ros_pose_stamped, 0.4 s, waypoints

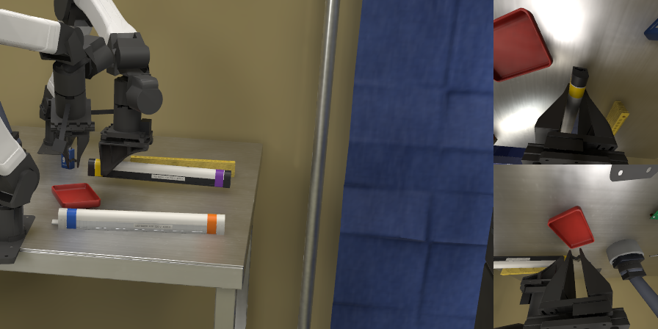R 155 -137 89, -2 42 -91, -99 -12 -3, 15. L 204 -5 35, -1 0 -100, 14 99 0, 21. Camera 354 -1621 549, 9 95 -29, 100 -7 6
right_pose: {position: {x: 0.1546, y: -0.1366, z: 0.0888}, orientation: {x: -0.731, y: 0.646, z: 0.153, w: 0.155}}
right_gripper: {position: 0.0146}
left_pose: {position: {x: 0.2042, y: -0.0048, z: 0.0354}, orientation: {x: -0.069, y: -0.998, z: 0.000, w: 0.005}}
left_gripper: {position: 0.0215}

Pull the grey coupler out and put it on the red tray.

right_pose: {position: {x: 0.1546, y: -0.1365, z: 0.0888}, orientation: {x: -0.731, y: 0.647, z: 0.152, w: 0.155}}
right_gripper: {position: 0.0046}
left_pose: {position: {x: 0.2064, y: -0.0096, z: 0.0157}, orientation: {x: -0.066, y: -0.998, z: 0.006, w: -0.001}}
left_gripper: {position: 0.0500}
